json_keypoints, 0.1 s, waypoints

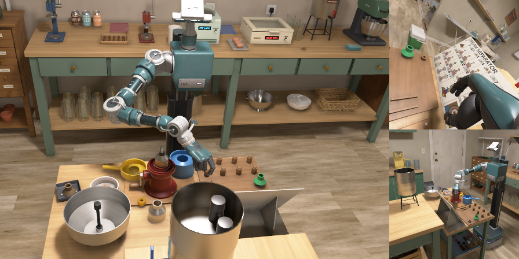R 595 -3 178, 9 10 -99, 64 76 14, 43, tips 15 18 124, 24 76 125, 7 76 125, -10 41 66, -21 39 60. Base. Camera 1783 -324 1209, -81 18 -56, 17 98 8
{"arm": {"points": [583.6, -14.5, 296.4, 574.6, -26.4, 173.2, 614.7, 21.2, 181.8], "thumb": [14.6, 17.9, 124.2], "index": [23.6, 75.5, 125.2], "middle": [6.6, 76.0, 125.1], "ring": [-9.7, 40.5, 66.3], "little": [-21.1, 38.9, 59.7]}, "base": [0.0, 0.0, 0.000]}

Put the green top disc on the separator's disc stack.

{"arm": {"points": [562.6, 82.5, 293.9, 555.8, 73.3, 170.4, 594.1, 121.9, 180.6], "thumb": [14.7, 17.8, 124.2], "index": [23.6, 75.6, 125.2], "middle": [6.5, 76.0, 125.1], "little": [-20.9, 38.8, 59.8]}, "base": [0.0, -0.3, 0.000]}
